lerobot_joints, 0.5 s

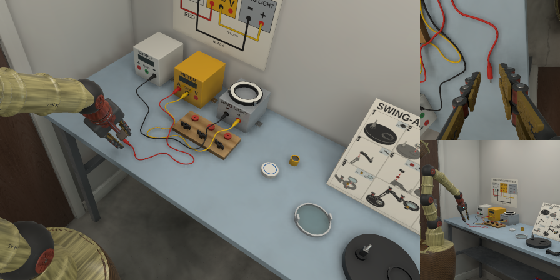R joints -12 -19 17 132 1 26 -69, 440 88 65, 40 9 -91, -90 19 -38, 32. Torso joints 33. Base. Camera -47 -455 843, 61 29 -74, 52 -85 9
{"j1.pos": -11.6, "j2.pos": -19.3, "j3.pos": 17.4, "j4.pos": 131.6, "j5.pos": 1.3, "j6.pos": 25.8, "j7.pos": -69.3, "grip.pos": 24, "t1.pos": 32.9, "forward.pos": 0.0, "left.pos": 0.0, "turn_left.pos": 0.0}

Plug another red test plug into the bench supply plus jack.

{"j1.pos": -9.6, "j2.pos": -4.9, "j3.pos": 16.5, "j4.pos": 119.1, "j5.pos": 5.1, "j6.pos": 42.2, "j7.pos": -74.5, "grip.pos": 17, "t1.pos": 32.3, "forward.pos": -0.1, "left.pos": 0.0, "turn_left.pos": 0.0}
